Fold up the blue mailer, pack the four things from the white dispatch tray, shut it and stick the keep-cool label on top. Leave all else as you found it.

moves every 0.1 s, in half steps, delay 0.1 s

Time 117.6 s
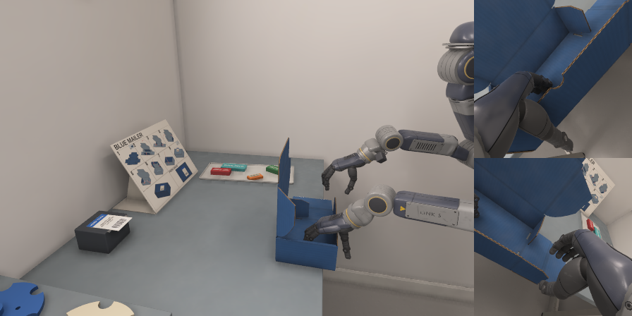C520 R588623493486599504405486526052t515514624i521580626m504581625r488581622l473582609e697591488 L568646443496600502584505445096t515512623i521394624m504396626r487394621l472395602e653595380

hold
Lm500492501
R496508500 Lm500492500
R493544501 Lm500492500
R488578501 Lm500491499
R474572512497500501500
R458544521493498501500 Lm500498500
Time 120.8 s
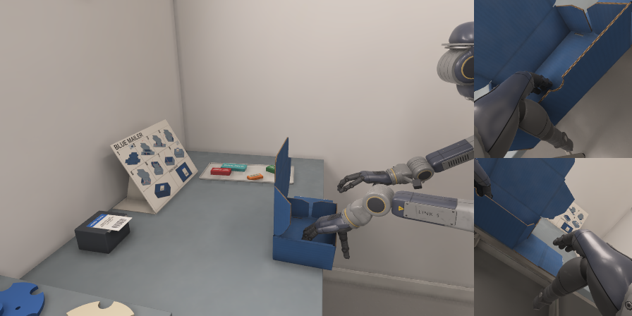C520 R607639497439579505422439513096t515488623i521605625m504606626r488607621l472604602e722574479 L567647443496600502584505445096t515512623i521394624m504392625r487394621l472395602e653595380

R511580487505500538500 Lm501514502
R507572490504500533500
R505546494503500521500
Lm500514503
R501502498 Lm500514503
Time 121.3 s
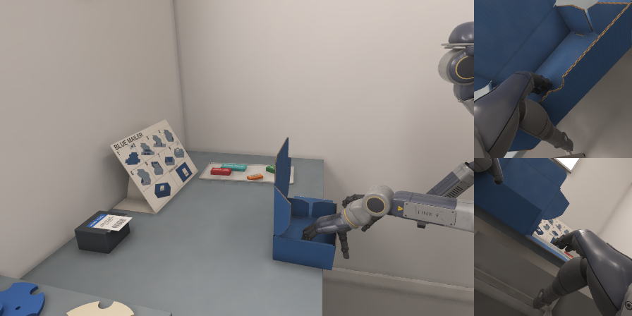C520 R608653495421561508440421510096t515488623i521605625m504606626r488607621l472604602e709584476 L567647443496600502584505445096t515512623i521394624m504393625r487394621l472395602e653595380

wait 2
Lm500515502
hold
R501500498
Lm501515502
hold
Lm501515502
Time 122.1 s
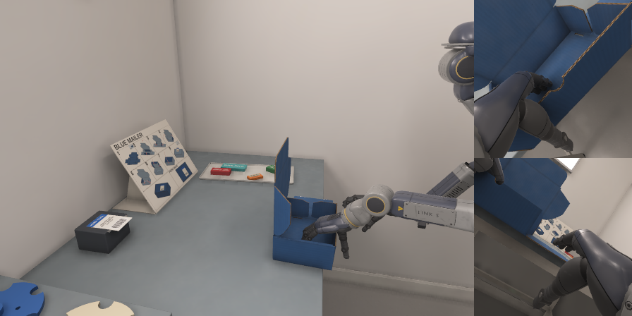C520 R609653495422562508439421510096t515488623i521605625m504606626r488607621l472604602e709584476 L567647443496600502584505445096t515512623i521394624m504393625r487394621l472395602e653595380

hold
R496520500 Lm501516502
R484560501500504500500
R467574504500506500500
R453550508
R452516512 Lm500516503
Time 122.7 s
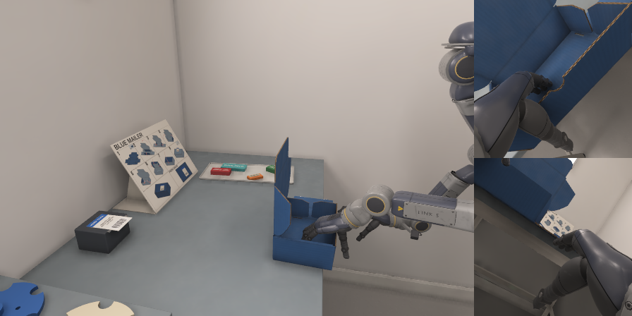C520 R602666496422561510440421512096t515488623i521605625m504606626r488607621l472604602e695591479 L567647443496600502584505445096t515512623i521394624m504393625r487394621l472395602e653595380

R455488513
R467466508
R483442498m500501499
R492432485t500506501i500495501m500494499r500494500l500495503
R490432470499502497500i500495501m500492499l501493504
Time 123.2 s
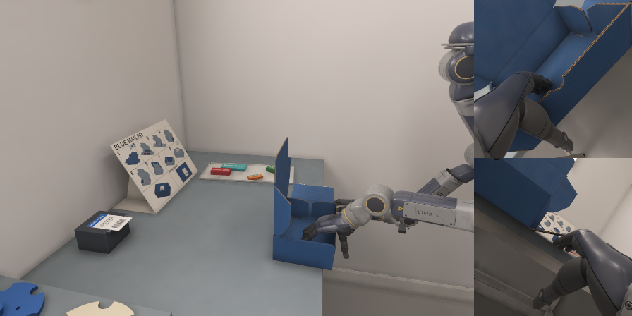C520 R595655497422562510439422512096t515489623i521603625m504602626r488605621l472604603e700589477 L567646443495600502584505445096t515512623i521394624m504393625r487394621l472395602e653595380

R486438462496500489500t500513501i500489500m500489499r500488500l501491505
R480442459493496479500t500512501m500488500r500487500l501490504 Lm501516502
R475442465491494469500i501497498m500488500r500487500l500490504
R471440477489496459500i501495499m500489500r500488500l500489502
R469438491490496453500t500502498i501490500m500495500r500495500l499497500
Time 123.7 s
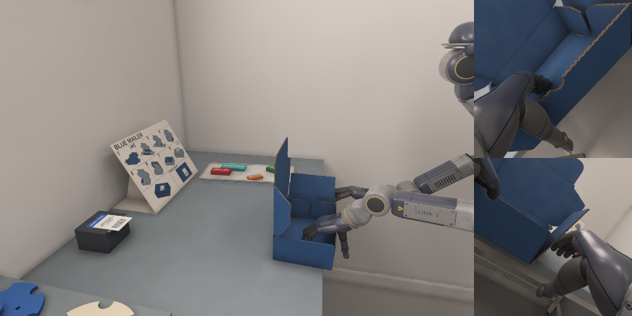C520 R589640488439579503422440516067t515504625i521589626m504584625r488587621l473587610e710583475 L567646443496600502584505445096t515512623i521394624m504393625r487394621l472395602e653595380

R464434504490496453500t500507499i500491500m500496500r500495500l499498499
R460430513492496453500t500509500i500496500r500497500l499499499
R457432510496488455500t500504500i500499500m500497500l500498500
R458436504498476459500t501515499i500491499m500495499 Lm500516502
R459442497501464462500t501525496i500486498m500493499
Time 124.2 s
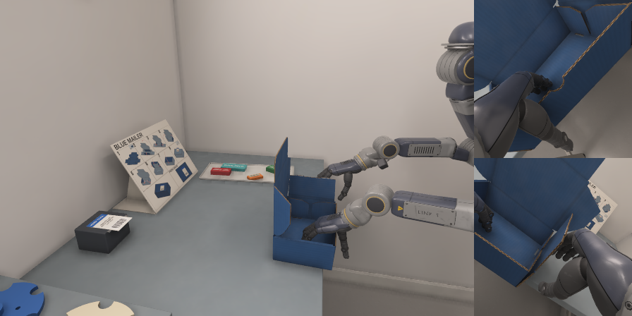C520 R580622490478597493403478509051t515513625i521578626m504579625r488582621l472583609e693592489 L567646444495600502584505445096t515512623i521394624m504394625r487394621l472395602e653595380

R462450495503454468500t500501500i500502500m500502500
R469464491504448478500i501509501
R474478489509446487500i501514501
R479492487513446493500i501509500
R483502485513444497500t500495500i501510499m500503500r500502500l500502500
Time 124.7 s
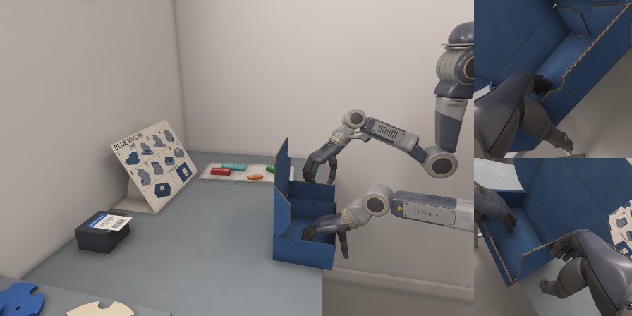C520 R572614488500600495408498461051t515515625i521580625m504580625r488581621l473583609e662596486 L567646444495600502583505445096t515512623i521394624m504394625r487394621l472395602e653595380

R487510482509444500500t500494500i501512499m500505500r500505500
R487516482506444501500i501512499
R486522484504442502500l500502500
R487530485499442502500t500496500i500509500m500504500r500503500l500506499
R493546487494446504500 Lm501515501
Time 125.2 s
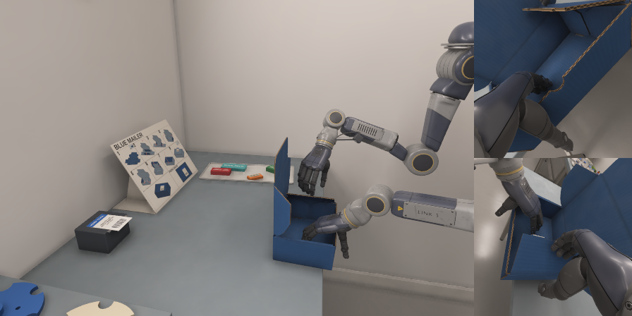C520 R568619484500600499442499418065t515508625i521591625m504586625r488587621l472587609e648593487 L567646444495600502583505445096t515512623i521394624m504394625r487394621l472395602e653595380

R496554489490452506500
R498536495493472505500i501501500 Lm501515502
R501512498496492503500i501497501 Lm501515502
Ri500494501
Ri499494501
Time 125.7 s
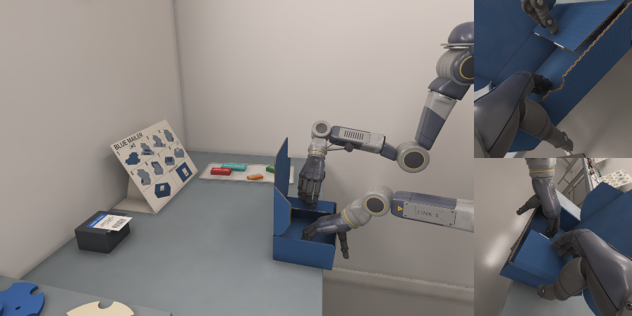C520 R567626482497600493462493408070t515506625i522594625m504588625r488588621l473591608e645592489 L567647443496600502584505445096t515512623i521394624m504394625r487394621l472395602e653595380

R498504499502498501500t500504500i499495500m500496501r500496500l500495501
R489522495504494509500i500496500 L510518494495500488500
R482540491508492515500t500504500i500492500m500495501r500495500l500493501 L510516494494500486500m500515503
R487544496512494508500t500504500i500496500m500495500r500495500l500495500 L510516494495500484500
R496538503516498499500t500504500i500496500m500496500 L510516494495500484500
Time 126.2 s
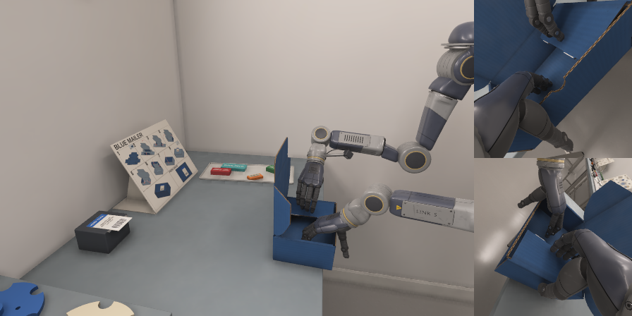C520 R564633481491600498467495406058t515510625i521584626m504583625r488583621l473583609e646592489 L567646444498600502584503445096t515512623i521394624m504394625r487394621l472395602e651595381

R502530505t500504500i500496500r500497500 L511516492492500485500
R504524506i500498500m500499500r500496500l500497500 L511518492492500485500
R504518506503500499500t500505500i500497500m500499500 L510518494
R502514505505500498500
R503512504508500497500t500506499i500496499m500496499r500496500l500496500
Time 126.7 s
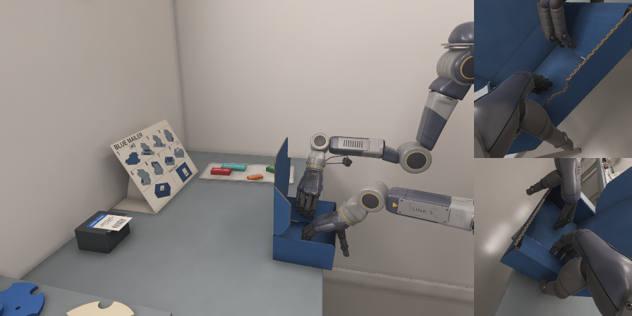C520 R564639483492600504467502406049t515516625i521581626m504580625r488578621l473579609e646592489 L567646443501600501584499445096t515512623i521394624m504394625r487394621l472395602e650596382

R503510504508500497500t500505499i500495499m500495499r500496500l500496500
R502510505508500497500t500505499i500495500m500495500r500496500l500496500
R502510505508500497500t500504500i500496500m500496500r500496500l500497500
R503508504508500497500t500503500i500496500m500497500l500497500
R501508503508500497500t500503500i500496500m500496500r500496500l500497500
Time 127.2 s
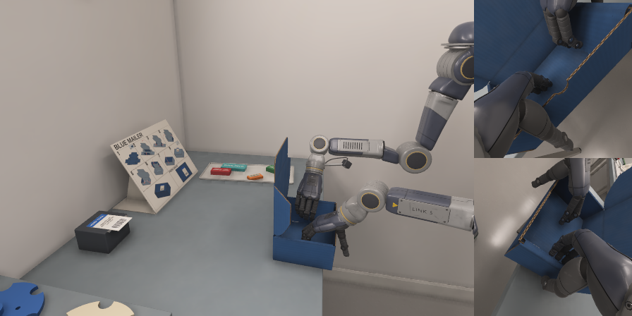C520 R565642485495599512467509406037t515523624i521575625m504575625r488572621l473574609e646592489 L567646443501600501584499445096t515512623i521394624m504394625r487394621l472395602e650596382

R500508504508500497500t500503500i500496500r500499500l500497500 Lm500514502
R500508504505500498500t500503500m500497501l500497500 Lt499499500
R500504504t500503499i500497499m500497500r500499500l500497500
R500502504499500502500t500503500i500496500m500496500r500499500l500497500
R499502506497500501500t500503500l500497500
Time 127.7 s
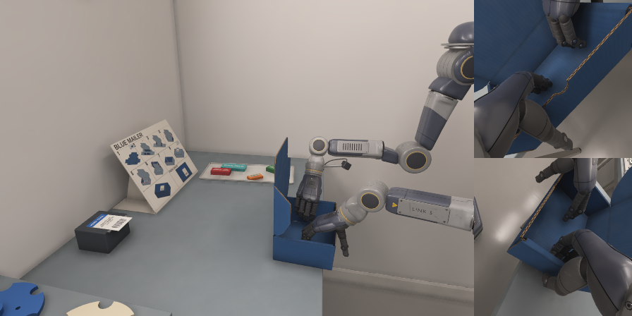C520 R565643485496599515468513406030t516527623i521572625m504572625r488571622l473570609e646592489 L567646444501600501584499445096t515511623i521394624m504394625r487394621l472395602e650596382

R499502506497500501500t500502500
R500502509497502501500
R500502509497502501500 Lm499513502
R497504510497500501500 L513520493t501500500
R497504510496500503500
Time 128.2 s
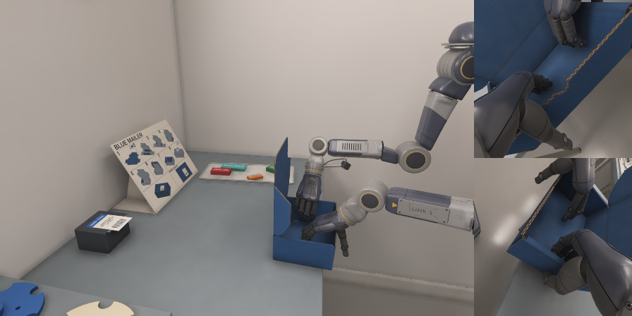C520 R564643486495599511468509406028t516529623i521572626m504572625r488571622l473568609e645592489 L567646443502600501584499445096t515511623i521394624m504394625r487394621l472395602e650596382

R498504513
R498504513499502502500 Lt500501500
Lm499513503
R498502508500502500500
Rt500501500i500495499m500496499
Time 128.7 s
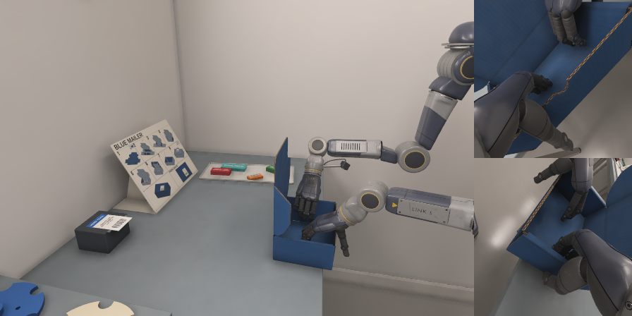C520 R564643486494599509468507405028t516529623i521572626m504572625r488571622l473568609e645592489 L567645443501600501583499445096t515513623i521394624m504394625r487394621l472395602e650596382

Rt500502499
Rt500504499i500494499m500495499
Rt500504499r500498500 Lm499513502
Rt500504499i499493499 Lt500499500
R498500508t500505499m500494499
R498498508i499492498r500498499
R498496508t500506498i499491498r500497499
R498494508t501509497i500488497m500491498l500499500 Lt500501500
R499494506t501511497l500498500
